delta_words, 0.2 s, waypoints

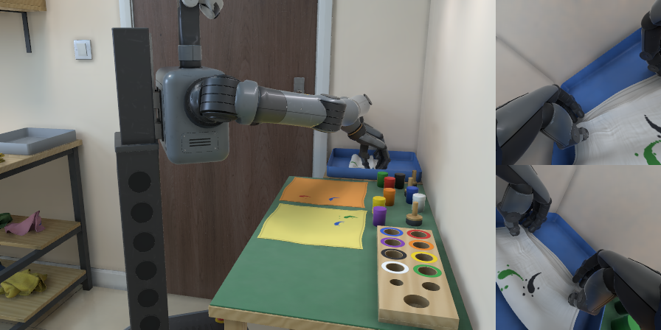R 438 428 1548, 7 100 3, 100 -7 3, 20, tips 17 28 123, 25 65 124, 6 65 124, -14 65 121. L 481 429 1721, 7 100 3, -100 6 5, 20, tips 17 -28 124, 25 -64 125, 6 -65 124, -14 -65 121. Base. Camera 1220, 0 26 97, 100 1 0

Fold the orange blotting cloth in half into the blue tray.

R up 1 open 9t500496500i500505500m500505500r500505500 L right 1 up 1 near 1 open 8t500504500i500496500m500496500r500496500 B500500500
